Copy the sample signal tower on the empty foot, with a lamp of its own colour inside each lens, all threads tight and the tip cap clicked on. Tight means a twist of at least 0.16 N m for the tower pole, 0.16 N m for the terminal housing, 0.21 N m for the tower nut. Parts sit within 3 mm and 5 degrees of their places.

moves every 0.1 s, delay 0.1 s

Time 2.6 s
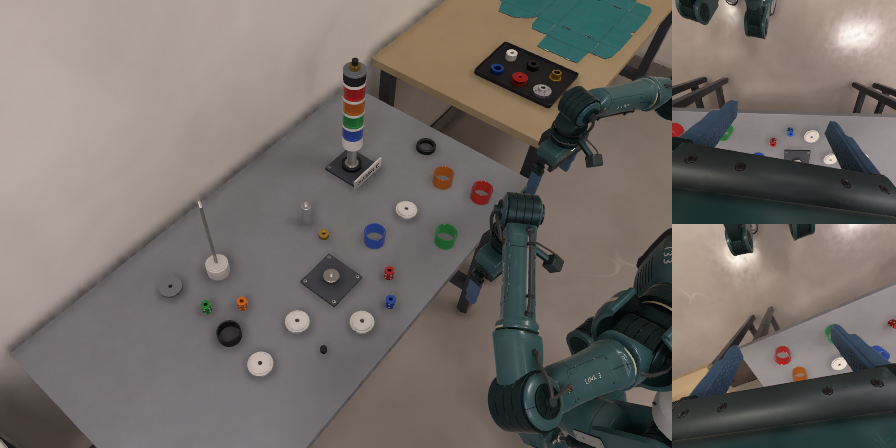C552 R618744472500600500422500438110e685708501 L575741403500600501422501437110e569708331

hold
R500497500 L500497500
R500491500e500491500 L500491500e500491500
R500482500e500482500 L500482500e500482500
R500475500e500476500 L500475500e500476500
R500473500e500476499 L500473500e500476501
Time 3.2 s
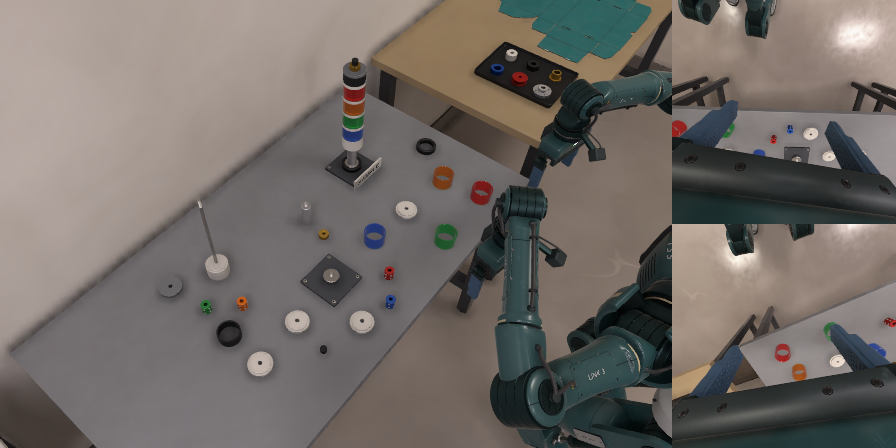C552 R618739472500600500422500438110e685704501 L575735403500600501422501437110e569704331

R500476500e500477499 L500476500e500477501
R500479500e500479500 L500479500e500479500
R500484500e500481501 L500484500e500481499
R500492500e500488502 L500492500e499488499
hold
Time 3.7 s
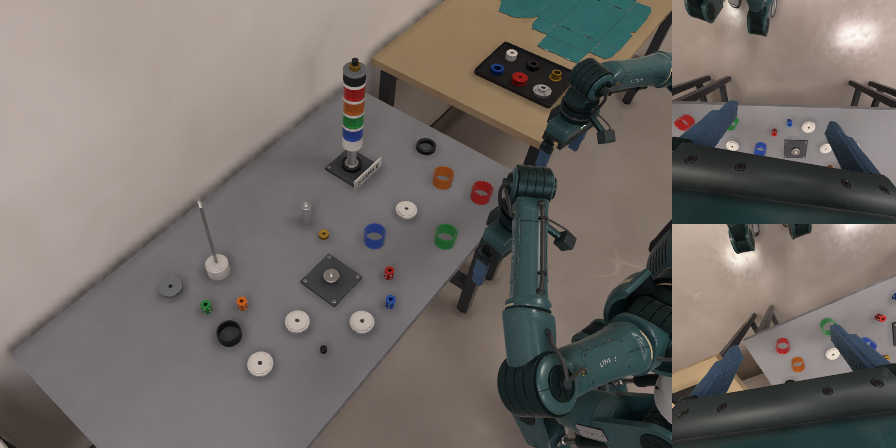C552 R618727472500600500422500438110e685692500 L575724403500600501422501437110e569692331

hold
hold
hold
hold
L500500501
L499501503501501500500
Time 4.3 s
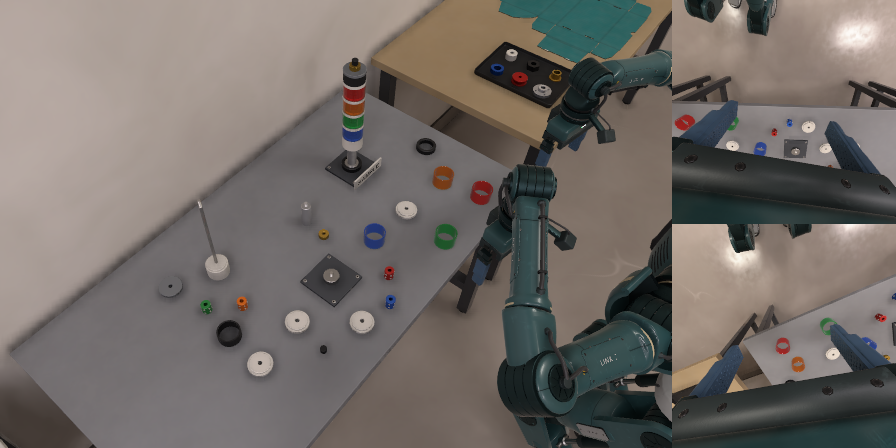C552 R618728472500600500422500438110e685691501 L575724403500600501422501437110e569691331

L498502506503502501500
L496502509504503501500
L495503512505503502500
L494504515507504502500e497507502
L493504518509506503500e495511503
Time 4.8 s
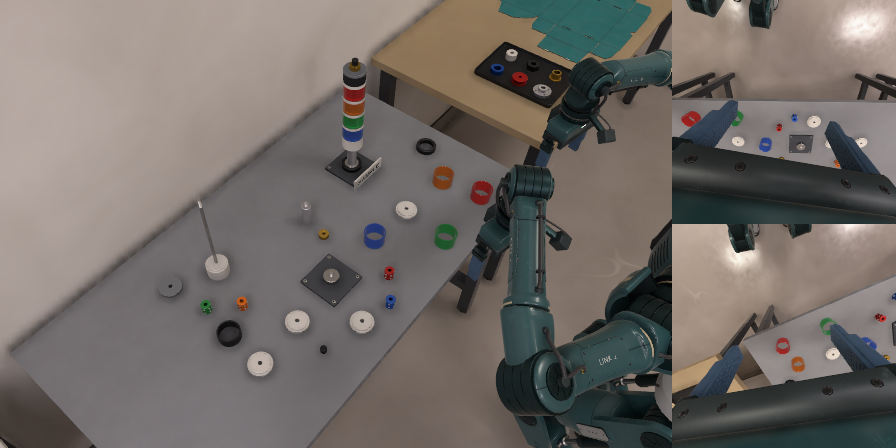C552 R618728472500600500422500438110e685691501 L573725407499600506420503440110e568691331

L491504521510506504500e495510503
L490504524511507505500e496508503
L489503526512508505500e496509502
L487502528514509506500e496511502
L486501529515509508500e496512501
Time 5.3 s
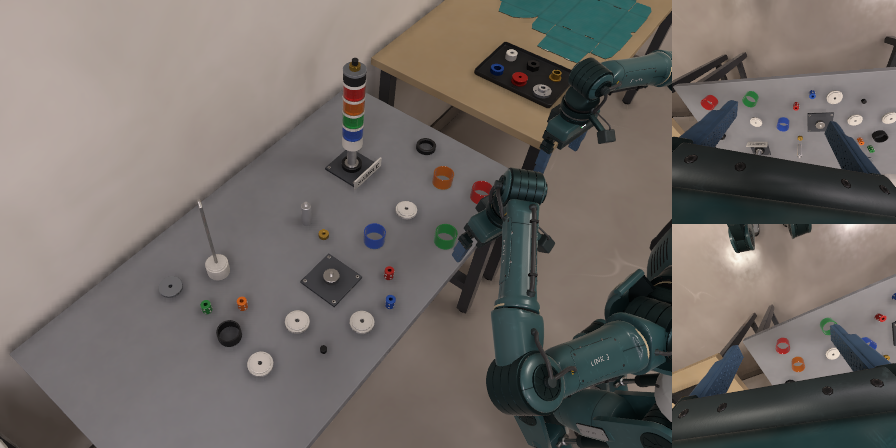C552 R618728472500600500422500438110e685691501 L568727418493597524413506451110e566696333

L485499530516510509500e496514501
L483496530516510511500e496515500
L481494530517510512500e497515499
L480492529517511514500e498515498
L479489527517511517500e499515496
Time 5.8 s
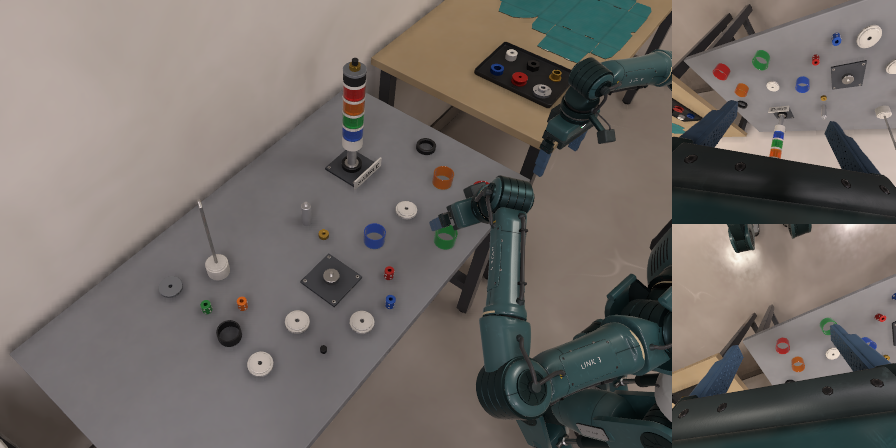C552 R618728472500600500422500438110e685691501 L560727434484584552405501468110e564703333

L479486524517510519500e499517496
L478483522517510520500e500516494
L478482518517510522500e502514493
L479479515516509525500e502514493
L481477511514508527500e502513492
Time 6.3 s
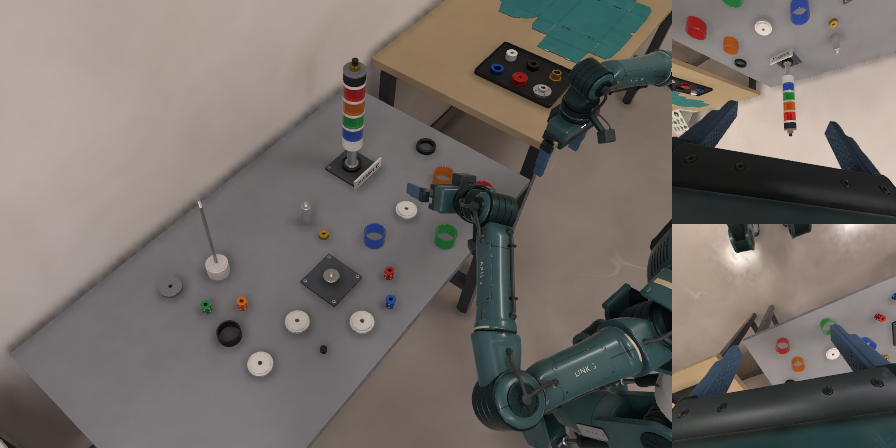C552 R618728472500600500422500438110e685691501 L548719446472557577405475484110e564711331

L483475507513508529500e503511490
L485474504512508530500e504508489
L489475501510508532500e505506489
L494475499509507533500e505505489
Re500501500 L498476497508507534500e506505489
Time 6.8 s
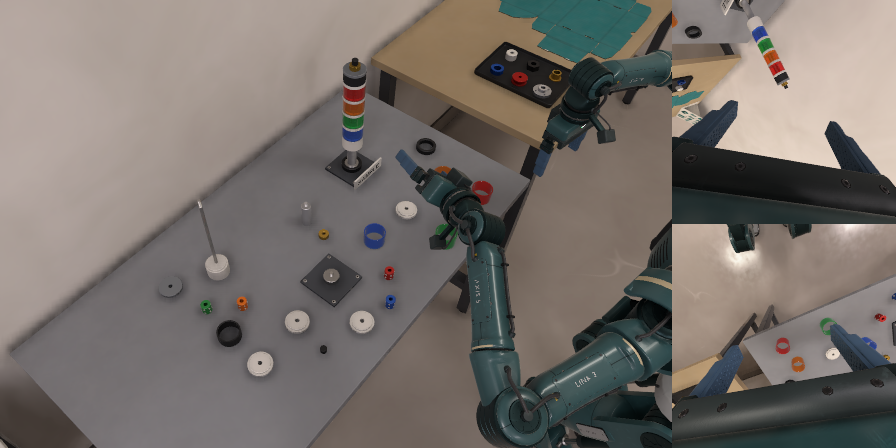C552 R618728472500600500422500438110e685691501 L540707449464520591428431487110e566716327

L502477495506507535500
L504479493504506537500
L507479491504506538500
L509481490502506539500e508495488
Re500498500 L511482489501506540500e509490488
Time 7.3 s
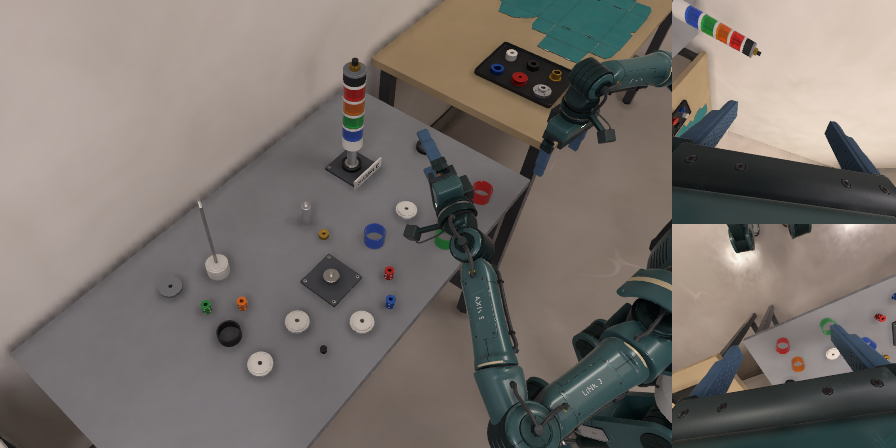C552 R618728472500600500422500438110e685692501 L541695446474490596484402485110e569717321

Re500499500 L513484488499506541500e509486489
L515491489497507542500e510485490
L519494490495509545500e509481491
L521499491493510545500e508478494
L520505493492510539500e507478496
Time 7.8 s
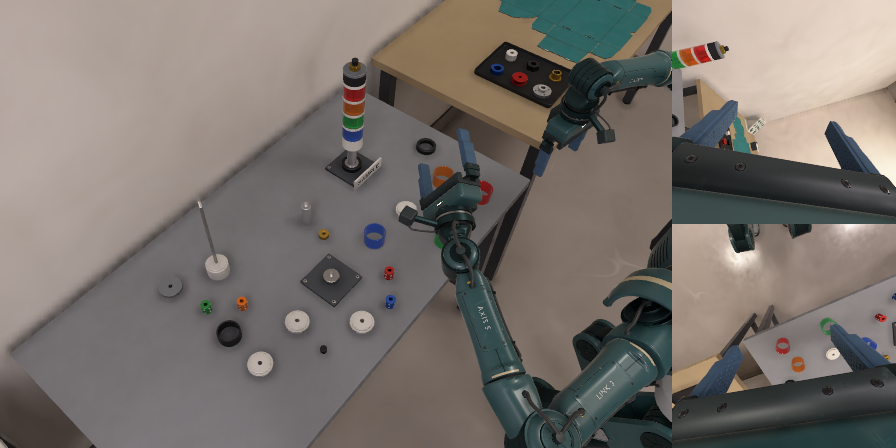C552 R618728472500600500422500438110e685691501 L548689440498482598552416486110e574710316

L519511494491510535500
L518514494490511533500
L516517494489512530500e503481503
L514519495488512527500e503479504
L512520495489512524500e501484505
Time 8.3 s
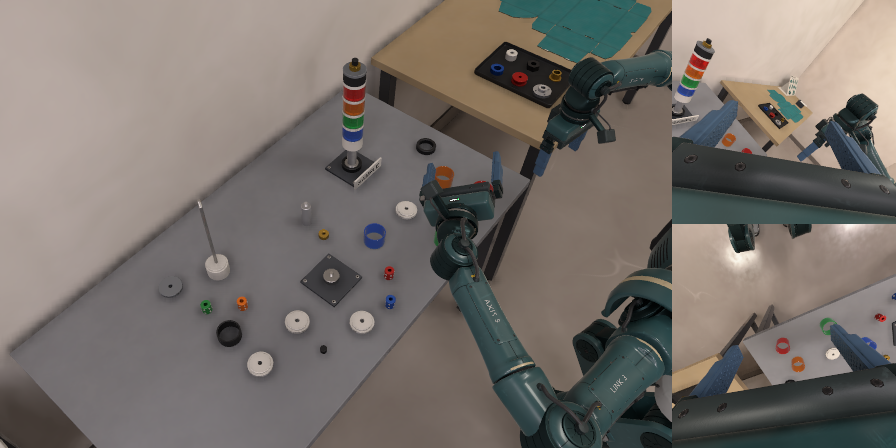C552 R618728472500600500422500438110e685691501 L558694437523506597590461481110e576700315

L510519494490511521500e501486505
L507518494491510518500
L506516494491509516500
L505514495492508513500
L503511496494507510500
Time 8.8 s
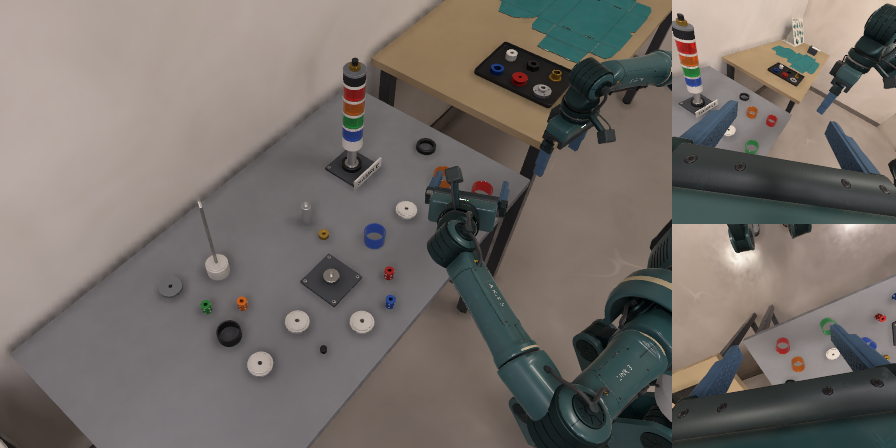C552 R618728472500600500422500438110e685691501 L563704434534534588594491467110e577692318

L502508497495505507500
L501506497496503505500
L501503498498502503500
Le498504500
hold
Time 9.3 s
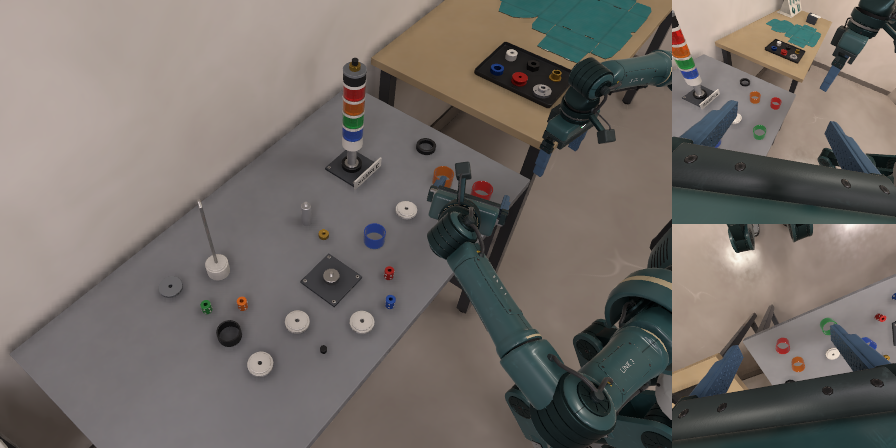C552 R618728472500600500422500438110e685691501 L564708432536546581591500459110e577688320

hold
hold
hold
B501502501
B503506502
B505510503
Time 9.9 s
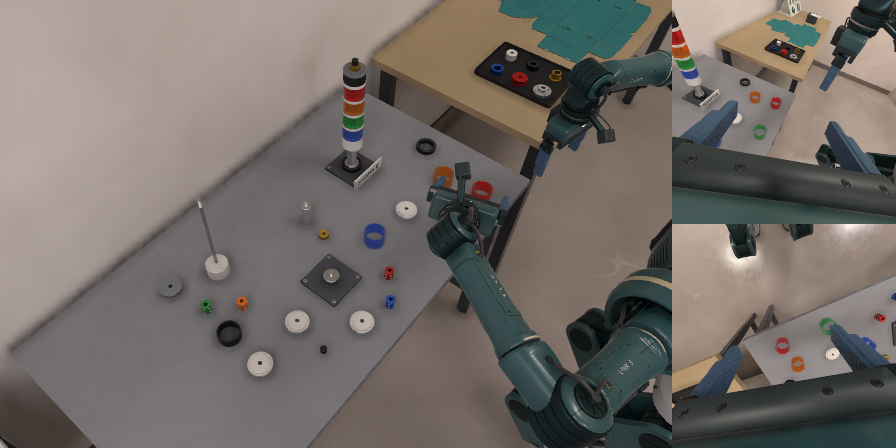C552 R618728472500600500422500437110e685691501 L563708432536546581591500460110e576690320

B507513503
B509516504
B511519505
B513522507
B514525508
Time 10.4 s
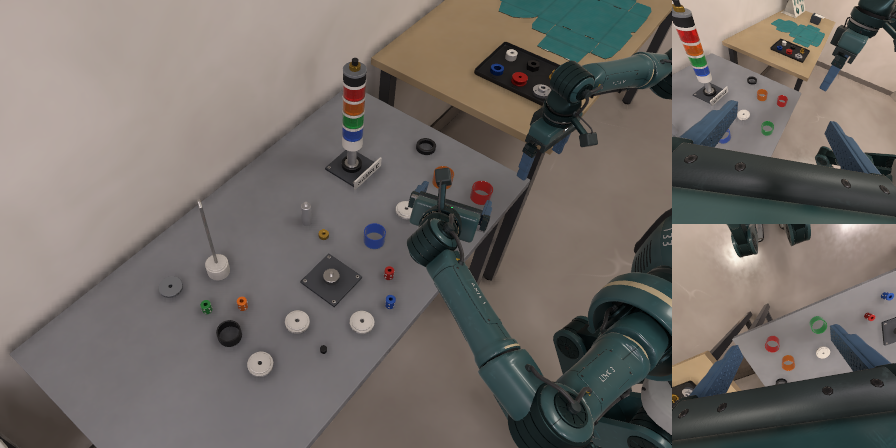C552 R607728469500600500423500436110e675691499 L553708428535546582592500461110e569690317

B515529508
B516531508
B518533509
B519535510
B520537511
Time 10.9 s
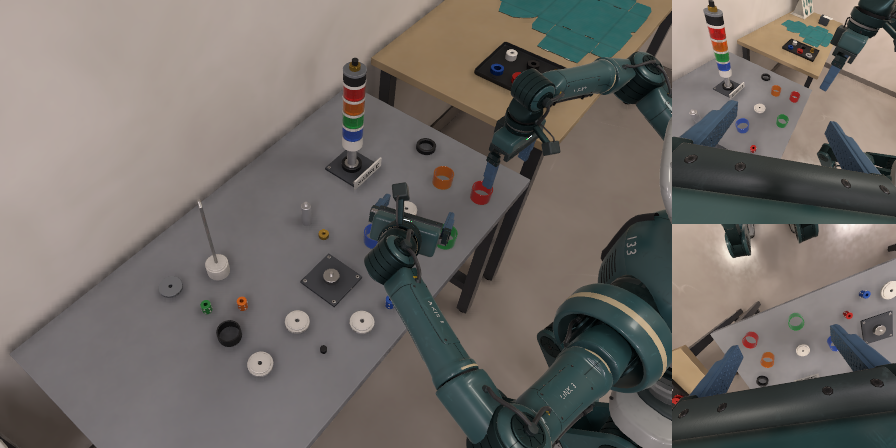C552 R587728463500600500425500434110e655691496 L535708421532545583593500464110e555690310

B521538511
B521539511
B521539511
B522540512
B522541512
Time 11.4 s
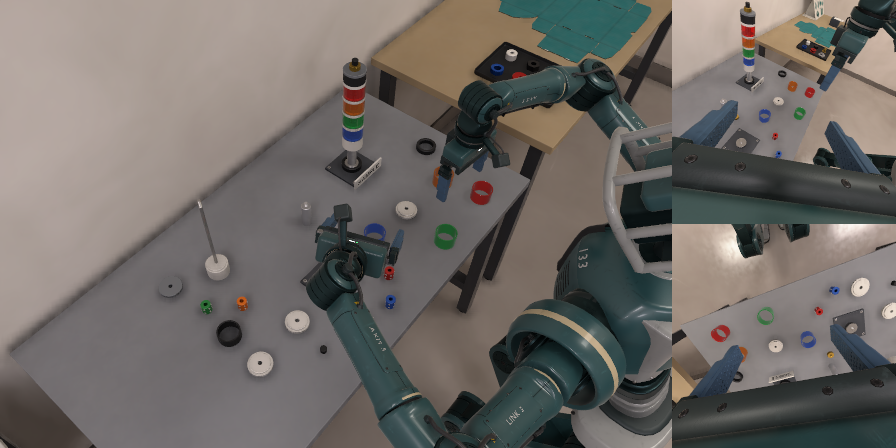C552 R562728455500600500428500431110e629691490 L511708410529545584595500468110e536690300

B522541511
B521540511
B521539511
B521538511
B520536511
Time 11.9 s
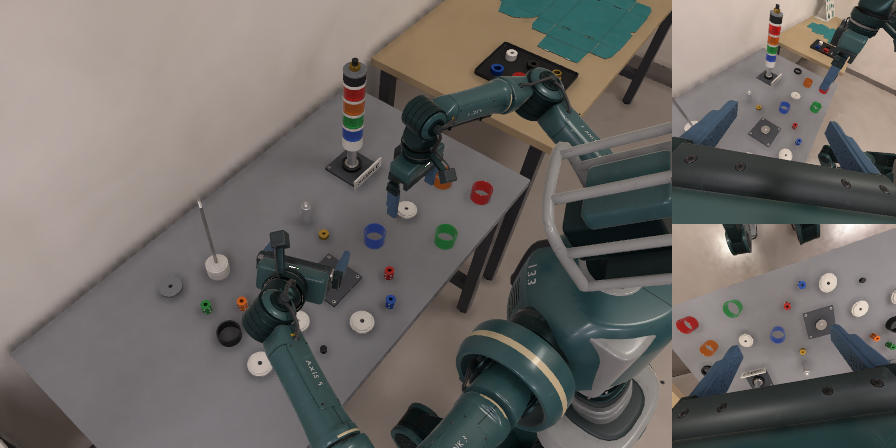C552 R535728445500600500431500428110e601691483 L486708398525545585596500472110e516690289

B519534510
B518533509
B516531508
B515528508
B514525508
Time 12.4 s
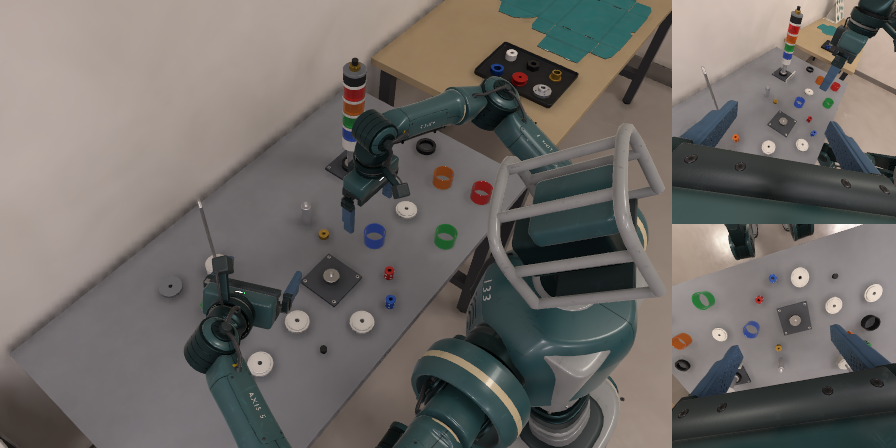C552 R514728435500600500433500426110e577691476 L467708387522545586597500475110e499690279

B512522507
B510519505
B509515504
B507512503
B505509503
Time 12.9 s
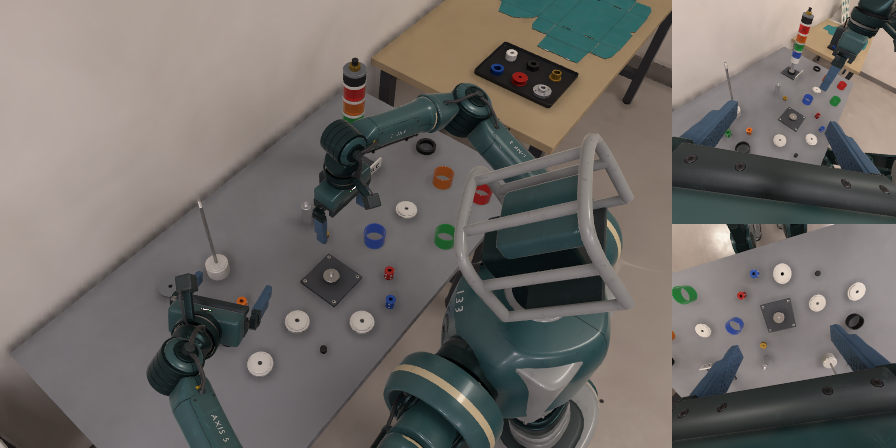C552 R502728430500600500435500424110e563691471 L455708380520545587597500477110e490690273

B503505502
hold
hold
hold
hold
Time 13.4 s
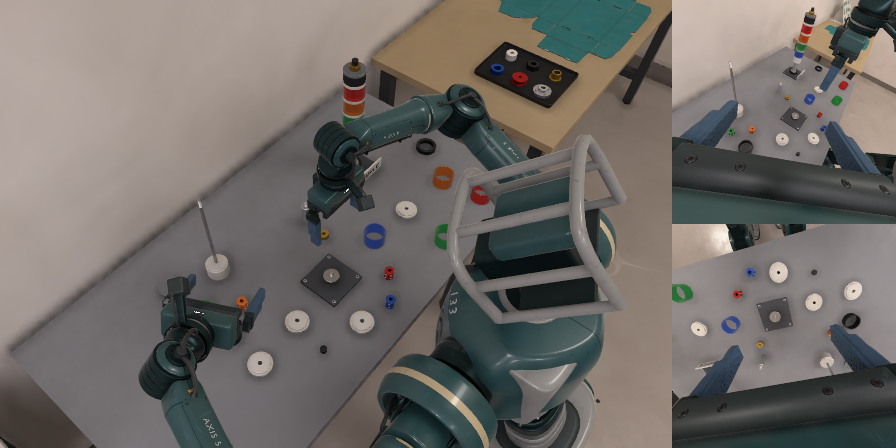C552 R500728429500600500435500424110e560691470 L453708379520545587597500477110e487690271

hold
hold
R505504507499505499500e507497505
R509509515498510498500e515495510
R514513523497514497500e521500516
R517516527496517497493
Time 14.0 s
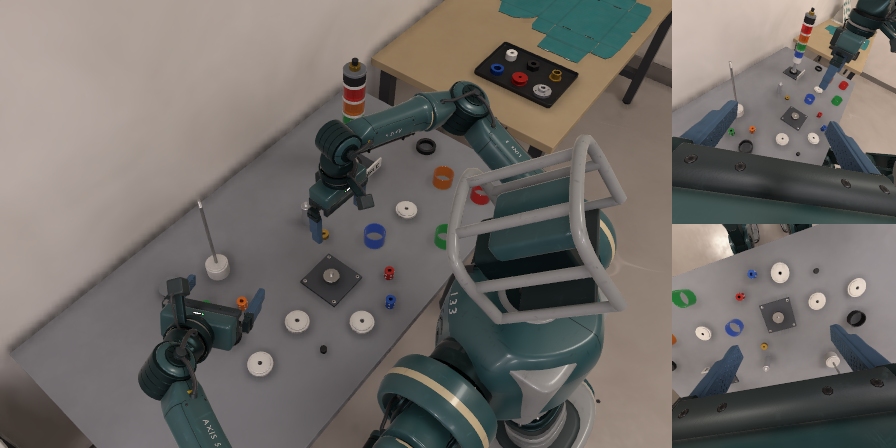C552 R501729432501600499430500429110e563690472 L453708379520545587597500478110e487689271

R518517529496519497500
R518517530496519497500
R517516529495519497500
R517517529495519497500
R517517529495518498500
